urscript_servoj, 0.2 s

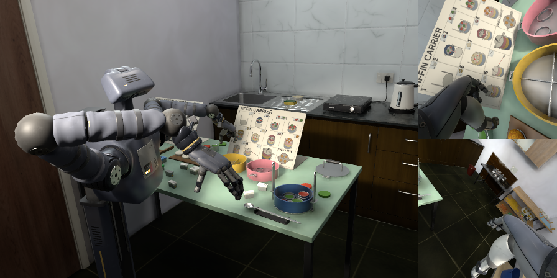R joints -6 130 26 121 105 -56 50, 462 -270 324, 0 0 -100, 100 0 0, 96, tips 15 -12 123, 21 106 124, 4 106 125, -13 107 122, -28 104 102. L joints 83 123 -92 109 64 -54 21, 255 692 104, -20 21 -96, -86 -51 7, 41, tips 15 -8 124, 15 -85 125, 6 -43 74, -10 -40 66, -22 -39 59. Torso joints 630. Base. Camera 696 -1060 764, -28 90 -33, 96 28 -7
servoj([-0.1103, 2.2662, 0.4558, 2.1143, 1.8243, -0.9788, 0.8772]) # right
rq_move(0) # right
set_thumb([0.015, -0.012, 0.123]) # right
set_index([0.021, 0.106, 0.124]) # right
set_middle([0.004, 0.106, 0.125]) # right
set_ring([-0.013, 0.107, 0.122]) # right
set_little([-0.028, 0.104, 0.102]) # right
servoj([1.4453, 2.1527, -1.6068, 1.8971, 1.1154, -0.9460, 0.3606]) # left
rq_move(146) # left
set_thumb([0.015, -0.008, 0.124]) # left
set_index([0.015, -0.085, 0.125]) # left
set_middle([0.006, -0.043, 0.074]) # left
set_ring([-0.010, -0.040, 0.066]) # left
set_little([-0.022, -0.039, 0.059]) # left
set_torso([0.630])
set_base([0.000, 0.000, 0.0000])

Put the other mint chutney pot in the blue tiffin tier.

servoj([-0.1103, 2.2677, 0.4570, 2.1131, 1.8259, -0.9796, 0.8767]) # right
servoj([1.4562, 2.1799, -1.6682, 1.8195, 1.0390, -0.9260, 0.4476]) # left
set_thumb([0.015, -0.009, 0.124]) # left
set_index([0.015, -0.084, 0.125]) # left
set_ring([-0.010, -0.040, 0.065]) # left
set_little([-0.021, -0.039, 0.059]) # left
